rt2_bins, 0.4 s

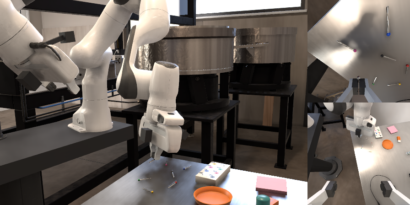R 544 -116 1025, 3 65 -76, 100 -2 2, 80. L 562 183 778, -5 -16 -99, 93 -36 1, 2. Camera 1147 -497 1116, -64 74 -19, 76 65 -2

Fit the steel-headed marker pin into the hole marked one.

0 128 128 128 128 128 128 0 162 148 147 197 101 94 255
